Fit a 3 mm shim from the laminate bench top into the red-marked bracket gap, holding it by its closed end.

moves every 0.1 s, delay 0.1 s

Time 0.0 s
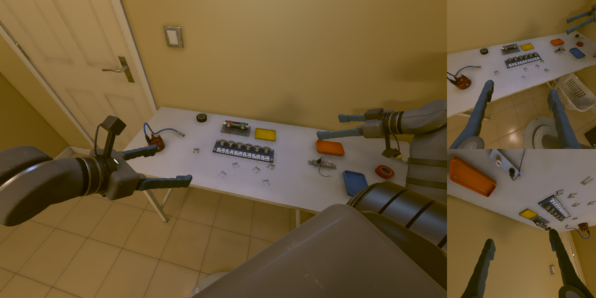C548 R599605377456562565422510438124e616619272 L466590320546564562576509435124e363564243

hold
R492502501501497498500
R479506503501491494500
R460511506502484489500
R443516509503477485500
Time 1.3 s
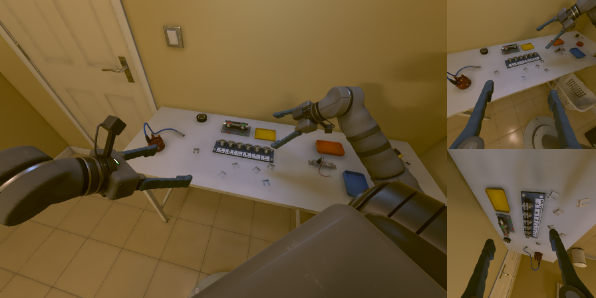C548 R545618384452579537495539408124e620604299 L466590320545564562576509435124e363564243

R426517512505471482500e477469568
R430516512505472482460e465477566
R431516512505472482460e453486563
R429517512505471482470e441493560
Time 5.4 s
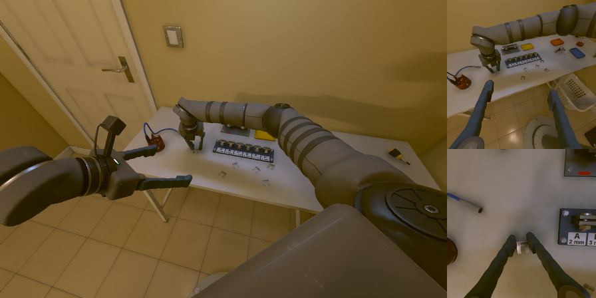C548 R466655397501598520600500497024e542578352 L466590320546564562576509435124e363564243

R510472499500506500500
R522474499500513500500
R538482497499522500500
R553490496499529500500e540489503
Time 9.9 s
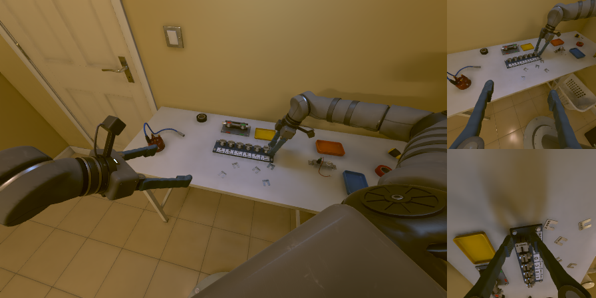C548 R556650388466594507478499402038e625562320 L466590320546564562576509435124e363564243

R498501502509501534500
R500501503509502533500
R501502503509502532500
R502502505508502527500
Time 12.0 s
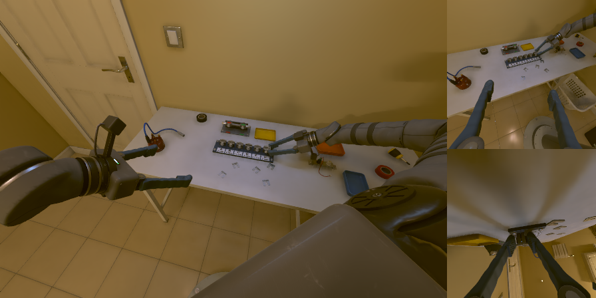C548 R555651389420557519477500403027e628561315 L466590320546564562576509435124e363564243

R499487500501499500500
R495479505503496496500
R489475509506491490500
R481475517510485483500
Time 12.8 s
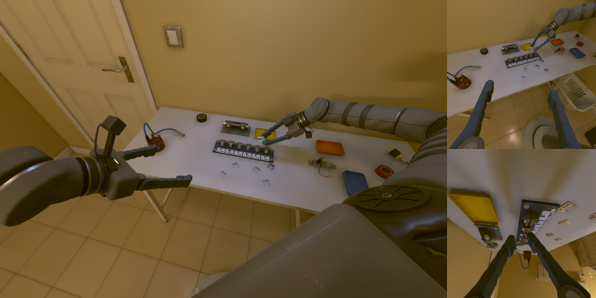C548 R545638397437577511509522403027e624563320 L466590319546564562576509435124e363564243

R471480537521475467500
R469482538521475467500
R467484539521474467500
R466488540521474466500
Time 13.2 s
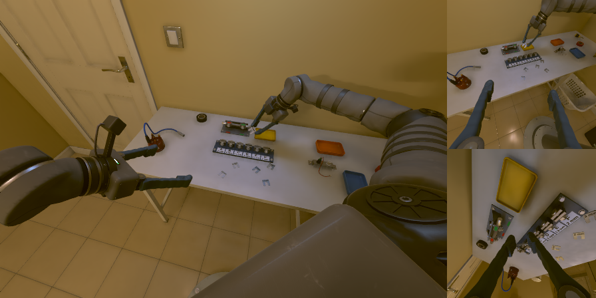C548 R533632410466592518550534420027e611569333 L466590320546564562576509435124e363564243

R464491540521474466500
R462494541521474466500
R461496542521473467500
R461498542521473467500
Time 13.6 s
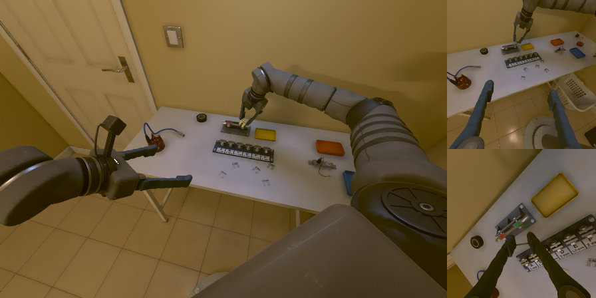C548 R521630424493594534581525447027e591568346 L466590320545564562576509435124e363564243

R461499541520473467500
R464502537518476470500e442486521
R469506531516479474500e450484516
R480510522511485482500e465486510
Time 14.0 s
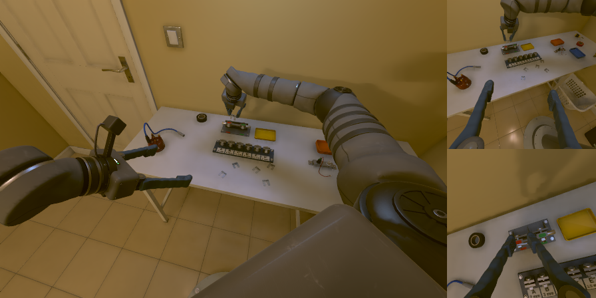C548 R510630434509586551595507470027e572565353 L466590320545564562576509435124e363564243

R490513512e480493505
R497512505e491496502
R499509501e496497501
R499506500e498497501
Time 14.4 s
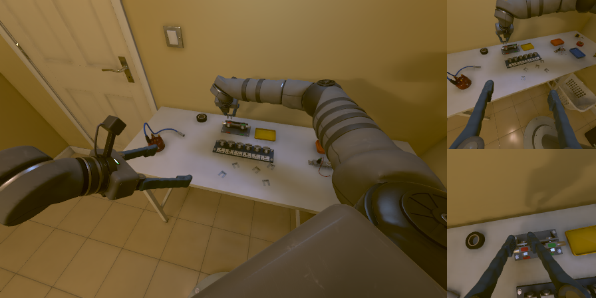C548 R508634437513582556597500477027e567563354 L466590320546564562576509435124e363564243

hold
hold
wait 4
R501502499
R502505499501500501500
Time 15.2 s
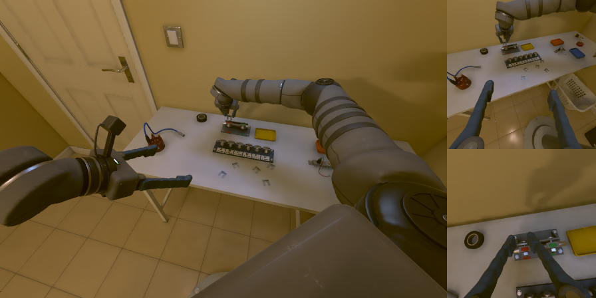C548 R508635437513582556598500478027e566562354 L466590320546564562576509435124e363564243

R502506499
R501507499
R500506500
R500506500
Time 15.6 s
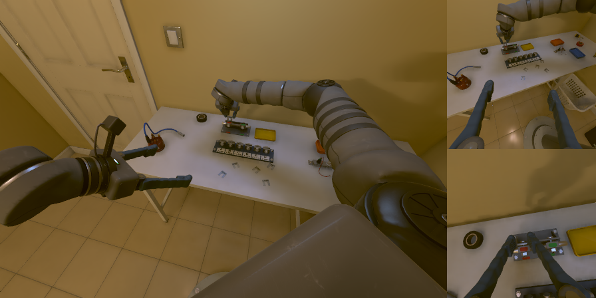C548 R508637437512582557597501478027e567563354 L466590320546564562576509435124e363564243

R500505500
hold
hold
hold
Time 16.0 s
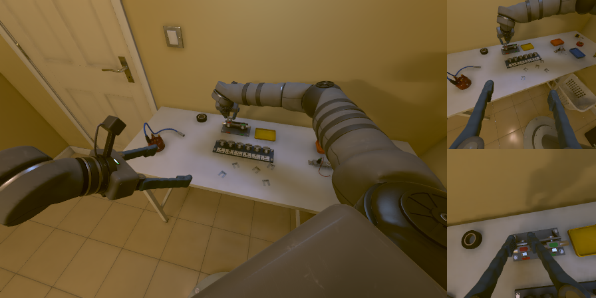C548 R508638437512582557597501478027e567564354 L466590320546564562576509435124e363564243

hold
R500504500
R500508500
R500511500
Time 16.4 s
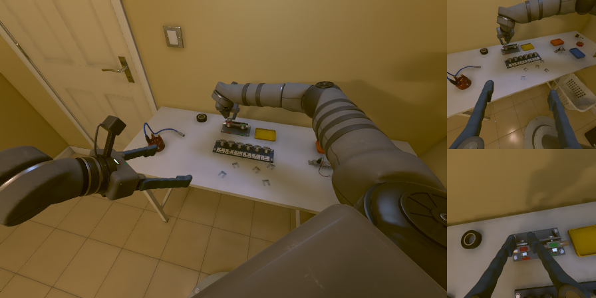C548 R508639437512582557597501478027e567564354 L466590320546564562576509435124e363564243

R500511499
R500509499
R500507500
hold
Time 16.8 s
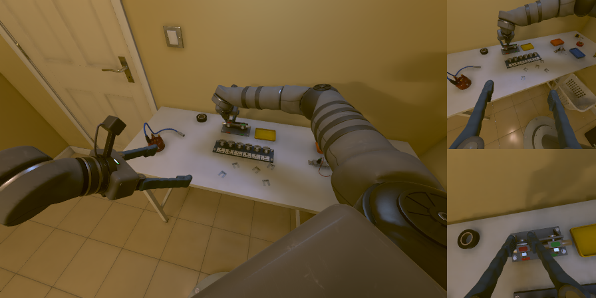C548 R508642437512581557597501478027e566566354 L466590320546564562576509435124e363564243

hold
hold
R500501499499500501523
hold
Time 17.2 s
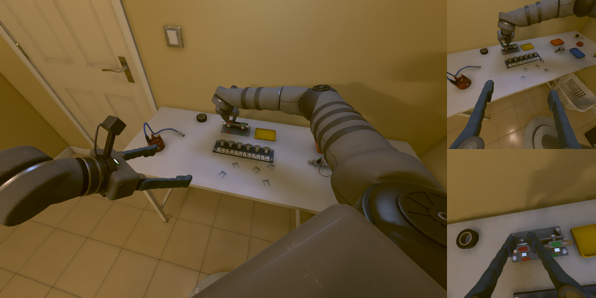C548 R508642437512582557597501478027e566566354 L466590320546564562576509435124e363564243

hold
R500501499500500500500
R502501501
hold
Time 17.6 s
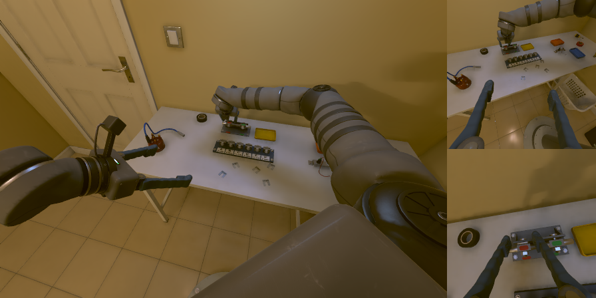C548 R508642437511582556598502478049e566566354 L466590320546564562576509435124e363564243

R502500501
R502495501
R502489501
R500479497
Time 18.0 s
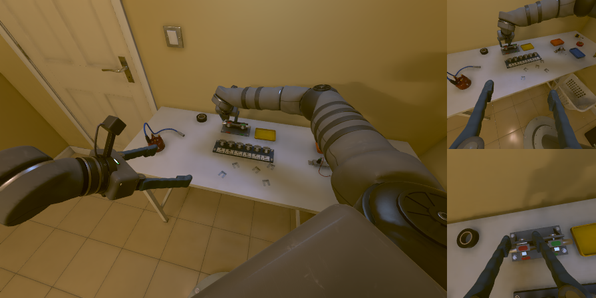C548 R508641437512582556597502478050e567565354 L466590320546564562576509435124e363564243

R498472491
R495466482
R493462474
R492460467
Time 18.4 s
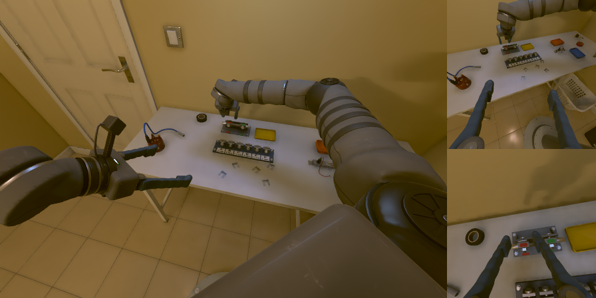C548 R507629431511582557598502478050e570560354 L466590319546564562576509435124e363564243

R492460465
R493465468
R494473475
R496483484
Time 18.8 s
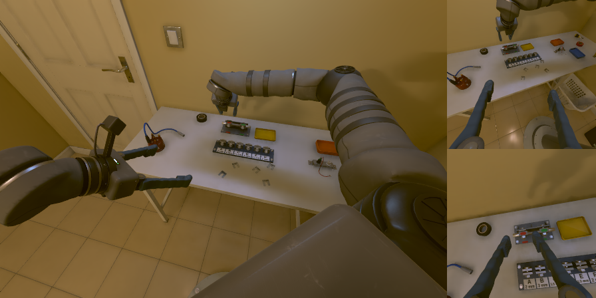C548 R505619422511581557598502478050e574553353 L466590320546564562576509435124e363564243

hold
hold
hold
hold
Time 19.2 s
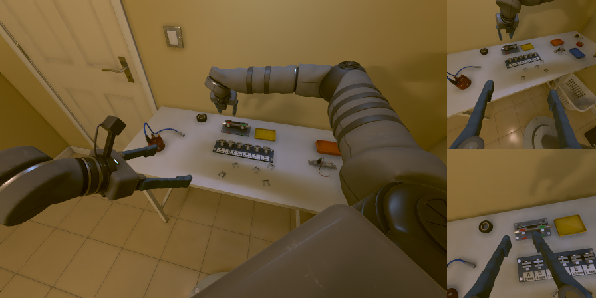C548 R504617420511582557597502478050e574551353 L466590320546564562576509435124e363564243

hold
hold
hold
hold
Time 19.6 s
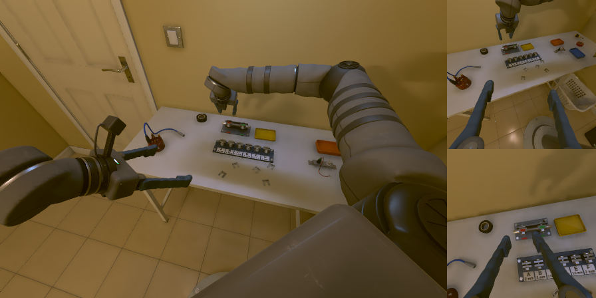C548 R504617420512582556597502478050e574551353 L466590320546564562576509435124e363564243

hold
hold
hold
hold
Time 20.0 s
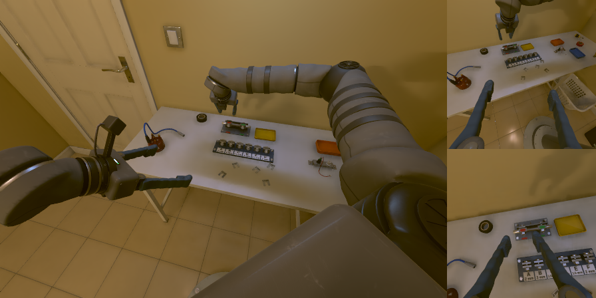C548 R504617420512582556597502478050e574551353 L466590320546564562576509435124e363564243

done
